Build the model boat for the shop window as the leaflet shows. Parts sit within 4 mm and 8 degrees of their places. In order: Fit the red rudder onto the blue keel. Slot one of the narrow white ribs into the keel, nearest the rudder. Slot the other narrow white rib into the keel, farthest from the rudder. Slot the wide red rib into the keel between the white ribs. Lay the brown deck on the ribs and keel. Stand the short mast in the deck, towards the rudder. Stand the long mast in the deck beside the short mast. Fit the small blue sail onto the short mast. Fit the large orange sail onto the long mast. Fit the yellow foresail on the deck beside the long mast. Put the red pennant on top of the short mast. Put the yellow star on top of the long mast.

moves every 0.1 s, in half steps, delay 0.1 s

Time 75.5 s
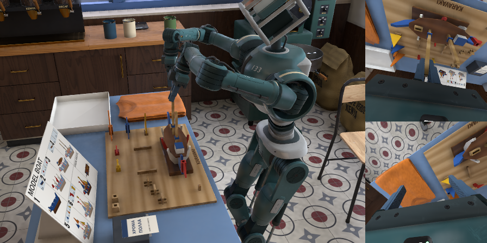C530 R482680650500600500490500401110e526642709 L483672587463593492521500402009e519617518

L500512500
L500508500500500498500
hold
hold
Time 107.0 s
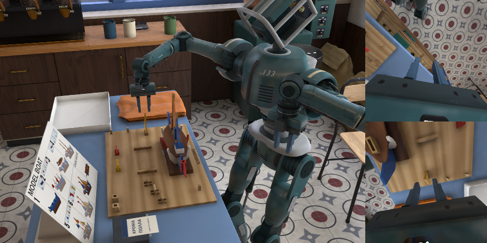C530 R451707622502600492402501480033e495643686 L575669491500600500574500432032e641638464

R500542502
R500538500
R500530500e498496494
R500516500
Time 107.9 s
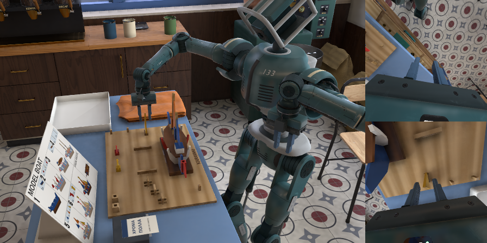C530 R451717622503600492402501479033e494643685 L575669491500600500574500432032e641638464

hold
hold
hold
hold
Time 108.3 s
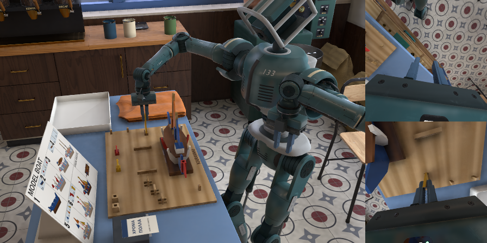C530 R451717622503600492402501479006e494643685 L575669491500600500574500432032e641638464

R500494500
R500482500
R502466498
R508452495
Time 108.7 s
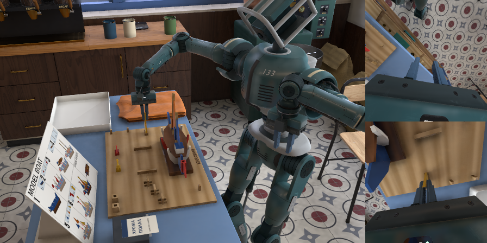C530 R451716623503600492402501479005e494643685 L575669491500600500574500432032e641638464

R526444480
R549440460
R567442447
R571444444
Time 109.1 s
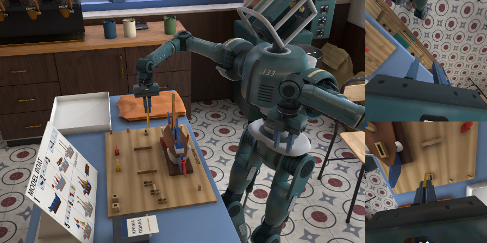C530 R457704618502600492402500479005e495642686 L575669491500600500574500432032e641638464

R571444444
R573442442e480476474
R571450446e479470468
R567462447e477470464
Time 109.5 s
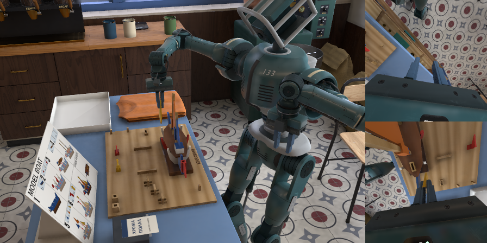C530 R473691605502600492402500480005e492638682 L575669491500600500574500432032e641638464

R549484460
R524510480
R506520495
R500512500
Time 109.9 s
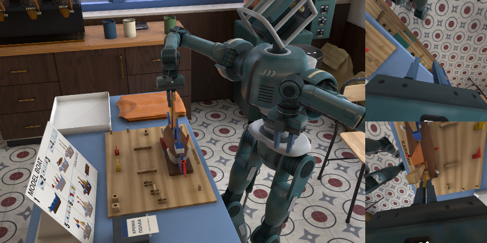C530 R483687597502600492402500479005e488634677 L575669491500600500574500432032e641638463

hold
hold
R500504500
R498508500
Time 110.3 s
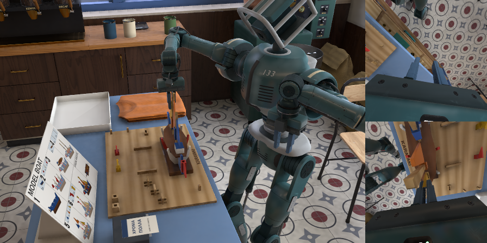C530 R484689597502600491402500479005e488634677 L575669491500600500574500432032e641638464

R498510502
R498508502
hold
R500502500
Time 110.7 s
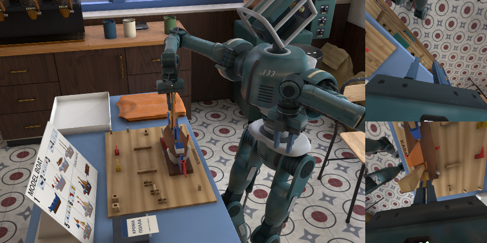C530 R483691597502600491402500479005e488635677 L575669491500600500574500432032e641638464

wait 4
R498500498
hold
R500502500
R500504500
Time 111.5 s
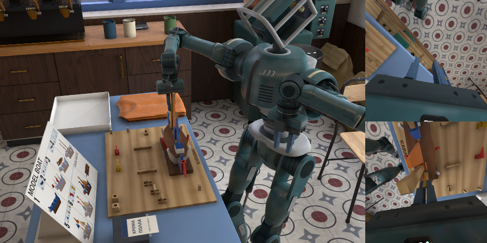C530 R483691597502600491402500479005e488635677 L575669491500600500574500432032e641638464

R500506500
hold
R500504500
R500508500
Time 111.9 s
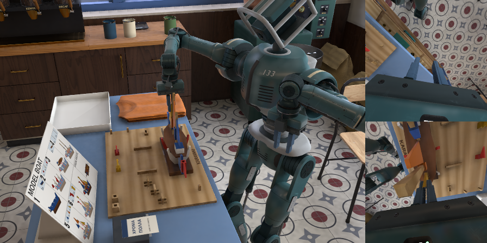C530 R483692597502600492402500479005e488635677 L575669491500600500574500432032e641638464

R500512500
R500512500
R498510500
R498506500
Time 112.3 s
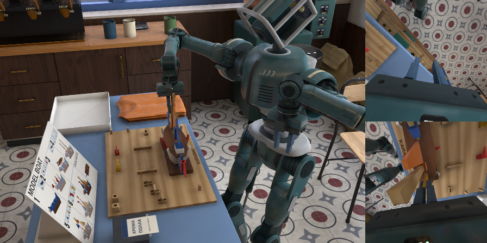C530 R483694597502600491402500479005e488636677 L575669491500600500574500432032e641638464

hold
hold
R500500500500500500533
hold
hold
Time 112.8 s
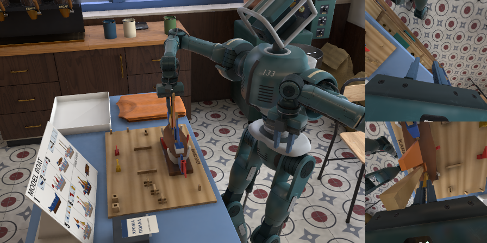C530 R483695597502600491402501479005e488636677 L575669491500600500574500432032e641638464

hold
hold
hold
hold
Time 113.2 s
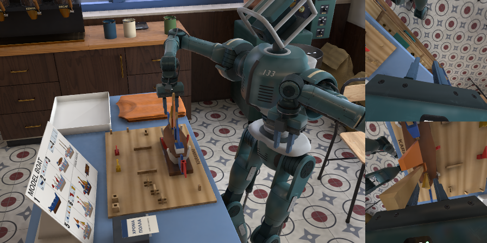C530 R483695597502600491402500479038e488636677 L575669491500600500574500432032e641638464

hold
R500494500
R500480500
R500458500
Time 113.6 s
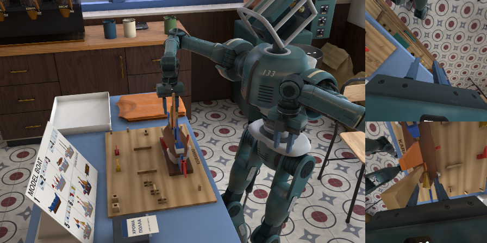C530 R483694597502600491402501479038e488636677 L575669491500600500574500432032e641638464

R500432498
R480436494
R447470488502500500500
R419508481504500500500e481488466
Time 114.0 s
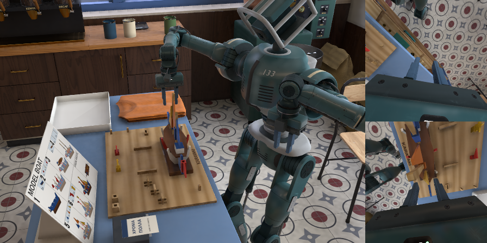C530 R482683596502600491402500479038e488633676 L575669491500600500574500432032e641638464

R409538479504500500500e477494460
R409552479504500500500
R409556481504500502500
R407556480504500502500
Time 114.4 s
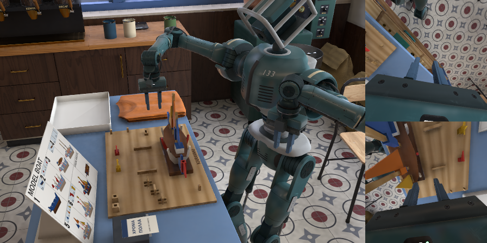C530 R465687592503600494402501480038e483632667 L575669491500600500574500432032e641638463

R407558478504500502500
R407558478504500502500
R407556478
R411558481504502504500
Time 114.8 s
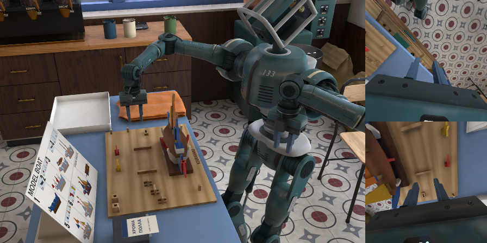C530 R443701587502600498402502480038e477636654 L575669491500600500574500432032e641638463

R419562481
R435568485502500502500
R455574490502500502500
R474568496
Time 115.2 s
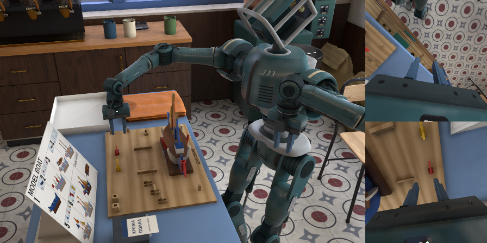C530 R426714583502600500402502480038e474643638 L575669491500600500574500432032e641638463

R488550499e501520482
R496528500e501508492
R500512500
hold
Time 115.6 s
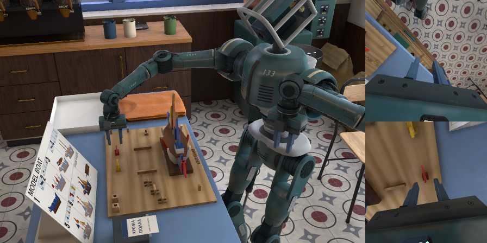C530 R422725582501600500402501480038e473649633 L575669491500600500574500432032e641638464

hold
hold
R500500504 B500500501
R499500510 B500500504
R498500520500502500500 B500500508
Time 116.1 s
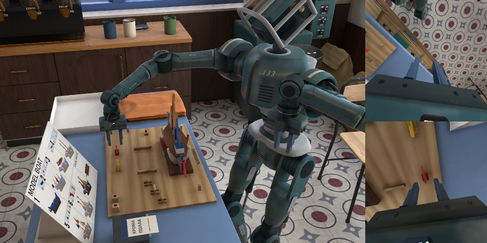C530 R422726582501600500402501480038e473649633 L575669491500600500574500433032e641638464

R498500528500506500500 B499500512
R497500536500508500500 B499500515
R499500542500508500500 B499500517
R498500546500508500500 B499500519
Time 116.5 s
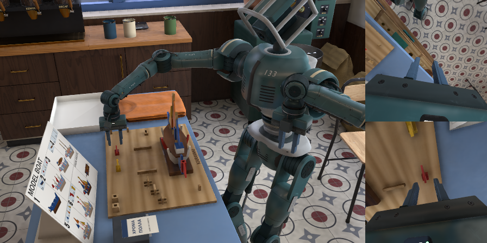C530 R422726583501600500402501481038e472648634 L580669491500600500576500435032e645638465

R496500548500508500500 B499500521
R496500546500508500500 B499500521
R498500544500506500500 B499500519
R497500542500506500500 B499500517
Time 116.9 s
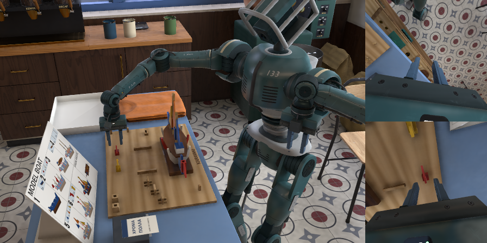C530 R422726583501600500402501480038e470648636 L585669490500600500580500440032e653638469

R497500536500506500500 B499500515
R498500526500506500500 B500500512
R499500518 B500500509
R499500510
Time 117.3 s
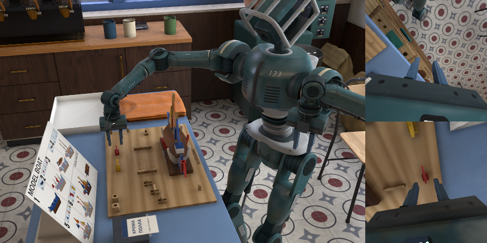C530 R422726582500600500402500480038e469647636 L591669490500600500583500444032e659638472

hold
hold
hold
R500502500
R502514500
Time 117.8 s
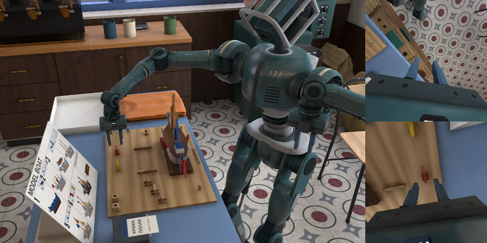C530 R422726583501600500402501480038e469647637 L591669490500600500583500444032e660638473

R502528498
R502540498
R502546498
R500542500
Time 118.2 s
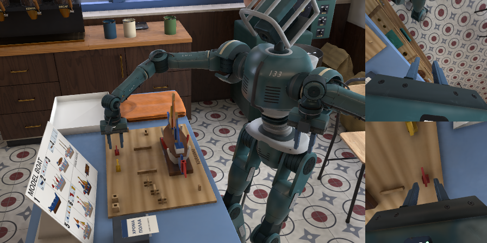C530 R423731582501600500402501480038e469650635 L591669490500600500583500444032e660638473

R500532500
R500516500
R500504498
hold
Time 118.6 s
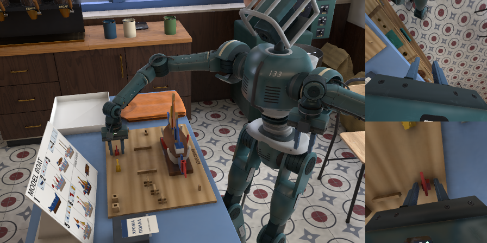C530 R423738582501600500402501480038e469653634 L591669490500600500583500444032e660638473

R500500500500500498500
hold
hold
R500500500500500500462
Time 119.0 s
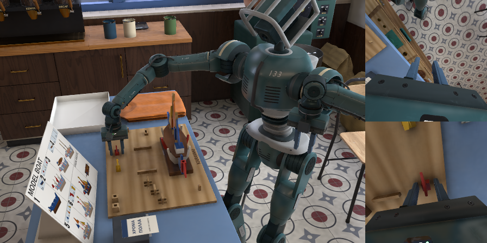C530 R423738582502600500402502480038e469653633 L591669490500600500583500444032e660638473

hold
hold
hold
hold
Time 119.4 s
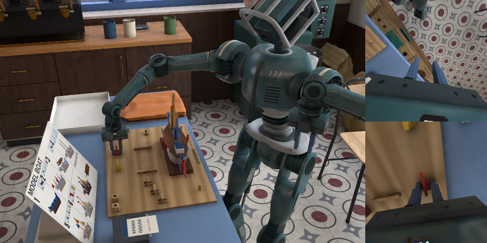C530 R423738582502600500402502480019e469653633 L591669490500600500583500444032e660638473

hold
R500498500
R500490500
R500476502
R500462502
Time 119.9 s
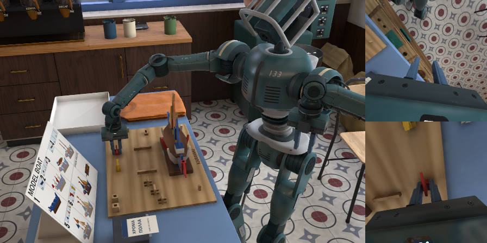C530 R423737582502600500402502480019e469653633 L591669490500600500583500444032e660638473

R502448500
R508426497
R520410496
R545412490
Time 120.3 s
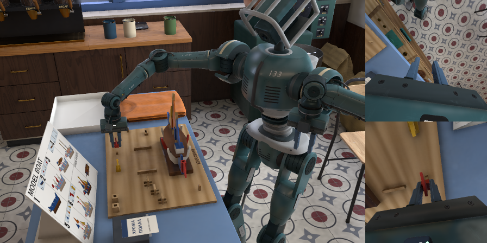C530 R423725582501600500402501480018e469647637 L591669490500600500583500444032e660638473

R570424484
R582432481e509468533
R584436481e508468523
R586438481
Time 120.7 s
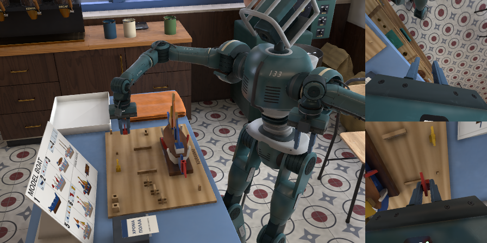C530 R437707579500600500402500480018e471640645 L591669490500600500583500444032e660638473

R586436481
R586434479
R586436479500500496500
R586436479
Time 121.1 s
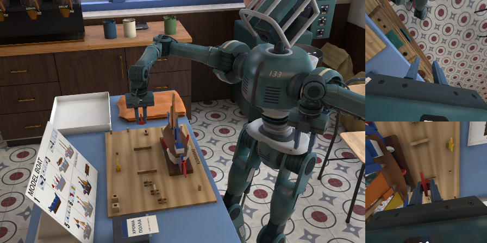C530 R455693575500600500402500480018e472634648 L591669490500600500583500444032e660638473

R584436479
R584436479
R584438481e502464476
R582448481e504458474
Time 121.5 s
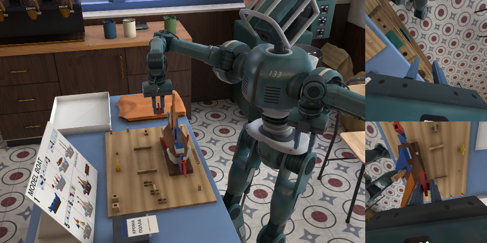C530 R474678570501600500402501480018e473629646 L591669490500600500583500444032e660638473

R574462482e502468472
R545492490
R518518495
R504518498
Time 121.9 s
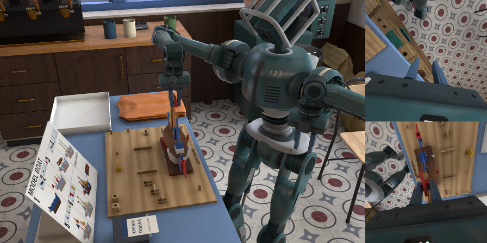C530 R489671567501600500402501480018e473622641 L591669490500600500583500444032e660638473

hold
hold
hold
R498504498
R496510496502500502500
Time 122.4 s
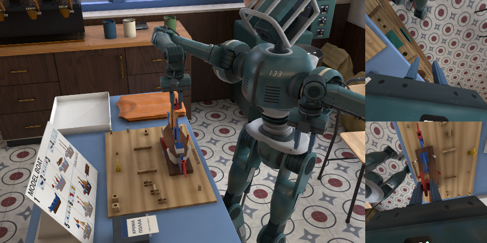C530 R489673567502600500402502480018e473623640 L591669490500600500583500444032e660638473

R498510496
R500510498
R500510500
R500508502
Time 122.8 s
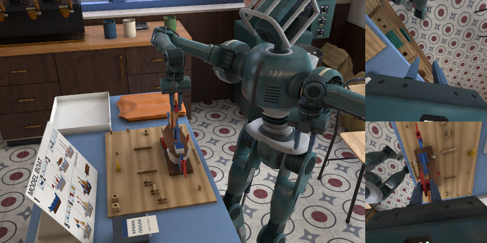C530 R489674566501600501402501480018e472624639 L591669490500600500583500444032e660638473

R500508500
R500508500
R500508500
R500508502
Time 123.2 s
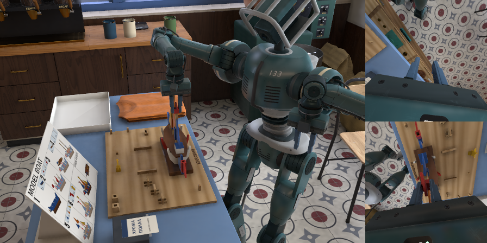C530 R489677566501600501402501480018e472624639 L591669490500600500583500444032e660638473

R500508504
R497506508
R497506510
R497506508
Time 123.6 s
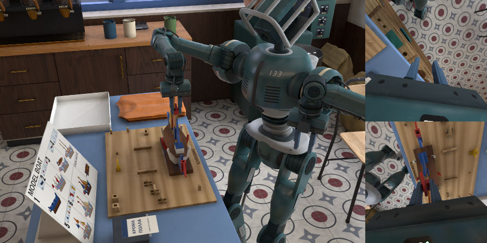C530 R489678567501600501402501480018e472625640 L591669490500600500583500444032e660638473

R498506506
R500506506
R500504506
R500502504
